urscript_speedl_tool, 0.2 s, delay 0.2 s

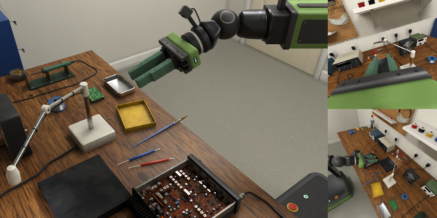R -62 404 659, -83 33 -45, -47 0 88, 30. Camera 669, 0 60 80, 100 0 0

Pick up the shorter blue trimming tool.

speedl(in_tool([-0.093, 0.000, 0.032, 0.00, 0.00, 0.00]), a=5)
rq_move(186)
